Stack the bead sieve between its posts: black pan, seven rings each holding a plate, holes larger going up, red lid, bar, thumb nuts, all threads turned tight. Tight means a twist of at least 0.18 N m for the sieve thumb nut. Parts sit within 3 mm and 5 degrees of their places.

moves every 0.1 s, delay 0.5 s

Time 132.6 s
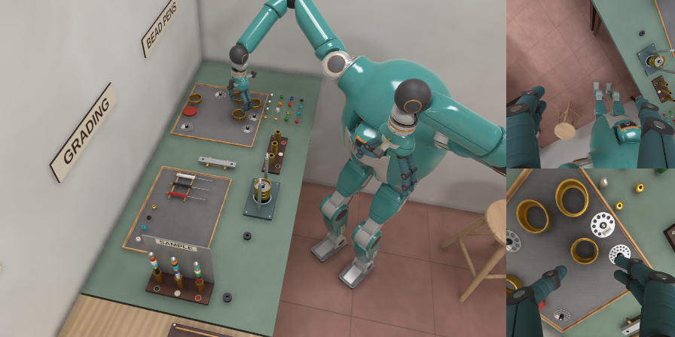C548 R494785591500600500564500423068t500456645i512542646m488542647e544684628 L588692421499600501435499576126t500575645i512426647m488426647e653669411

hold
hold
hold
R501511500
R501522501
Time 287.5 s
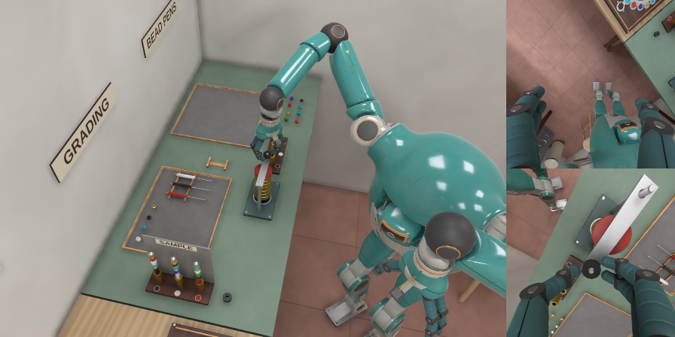C548 R521757495500600500412500452030t500476645i512523647m488523647e571678547 L581692338499600501446499584126t500575645i512426647m488426647e644669319

R500500500501448500500
R499500500501448500500e498507503
R499500499500448500500
R499500500500448499500
R500500500500451500500
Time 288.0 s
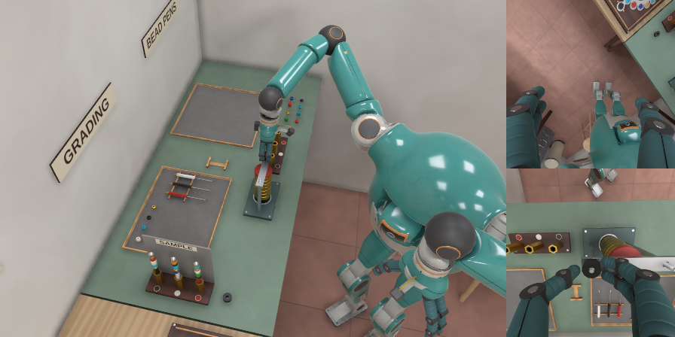C548 R520757495500600500491500400030t500476645i512523647m488523647e570681549 L581692338499600501446499584126t500575645i512426647m488426647e644669319

R500500499500470500500
R500500500500489500500
hold
hold
Rt500504500i500496500m500495500
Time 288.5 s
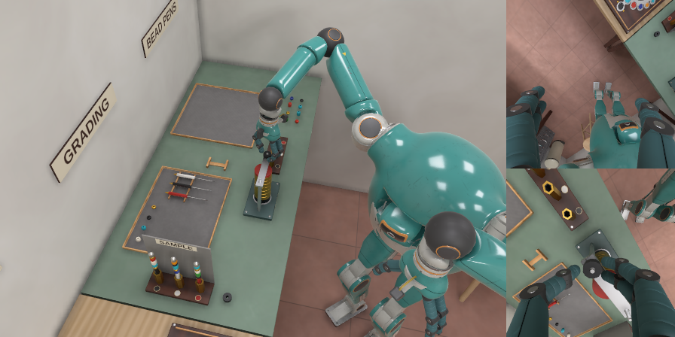C548 R520757495500600500583500445030t500476645i512523647m488523647e569684550 L581692338499600501446499584126t500575645i512426647m488426647e644669319

Rt500505500i500495500
Rt500505500i500495500m500494500
Rt500505500i500498500m500494500
Rt500501500m500498500
Rt500512495i500489496m500490496
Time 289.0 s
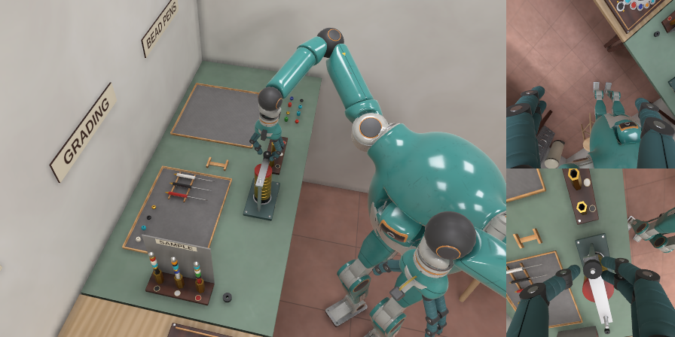C548 R520758495500600500592500461028t500477645i512523647m488522647e569684550 L581692338499600501446499584126t500575645i512426647m488426647e644669319

Rt500524488i500480492m500480491
Rt500531482i500474488m500474487
R500499500501504500500
R500499500500523500500t500530483i500475489m500474488
R500499500500543500500
R501499500500553501500e501498500
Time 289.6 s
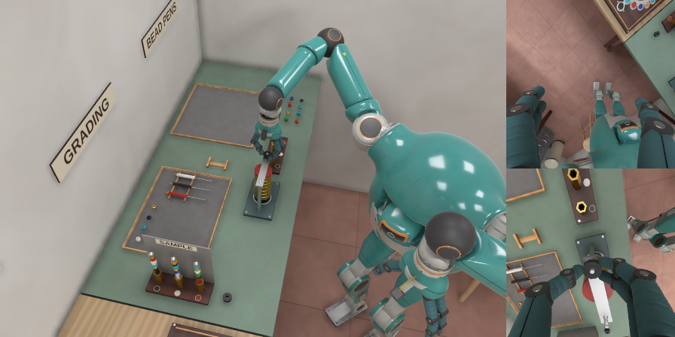C548 R520758495500600500592500461018t500483645i512519646m488517647e569684550 L581692338499600501446499584126t500575645i512426647m488426647e644669319

R501499500500554501500
R500499500500555500500
R500499500500555500500
R500499499500555501500
R500499499500555501500
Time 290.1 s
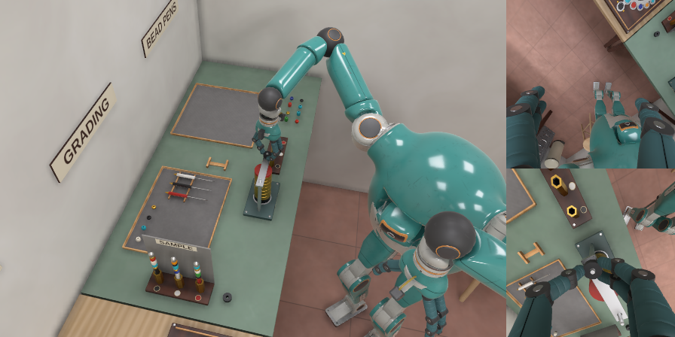C548 R520758495500600500574500433015t500484644i512517646m488516646e569683550 L581692338499600501446499584126t500575645i512426647m488426647e644669319

R500499499499555501500
R500499499499555501500e502498499
R499499499500554500500
R499499499500555500500
R499499498500555501500
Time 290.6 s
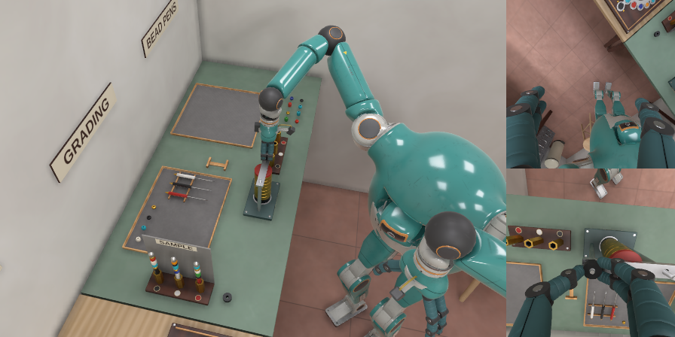C548 R521758496500600500471500404015t500484644i512517646m488516646e570681549 L581692338499600501446499584126t500575645i512426647m488426647e644669319

R499499499500551501500
R498499499500532500500
R498499500500512500500
hold
hold
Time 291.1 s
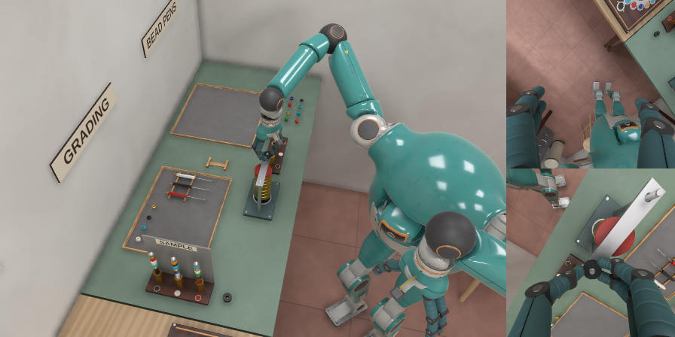C548 R521758495500600500403500475015t500484644i512517646m488516646e570678547 L581692338499600501446499584126t500575645i512426647m488426647e644669319

R498499500500518501500
R498499499500532501500
R498499500500523500500
R498499500499509500500
hold
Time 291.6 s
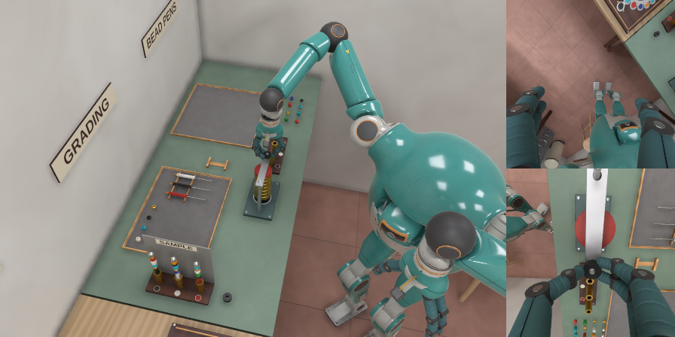C548 R521758495500600500401500513016t500484644i512517646m488516646e570677547 L581692338499600501446499584126t500575645i512426647m488426647e644669319

hold
Rt500524488i500482493m500480492
Rt500509497i500494498m500493498
Rt500499500i500501500m500501500
R499499500t500498500i500502500m500502500
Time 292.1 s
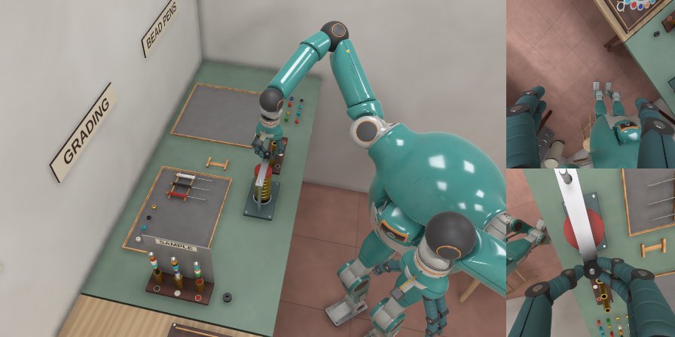C548 R521758495500600500409500541016t500484644i512517646m488516646e570676546 L581692338499600501446499584126t500575645i512426647m488426647e644669319

Rt500498500i500503500m500503500
Rt500497500i500504500m500504500
Rt500495500i500506500m500506500
Rt500494500i500504500
Rt500496500
Rt500499500i500501500
R500499500
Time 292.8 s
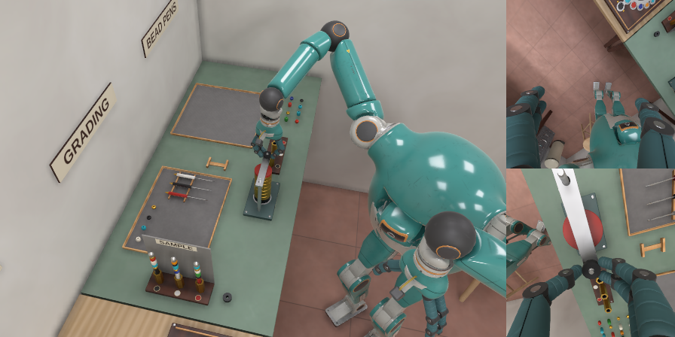C548 R521758495500600500409500542022t500480645i512519646m488519647e571676546 L581692338499600501446499584126t500575645i512426647m488426647e644669319

R500490500
R501481500
R501478500e505501502
R500480500
R500485500
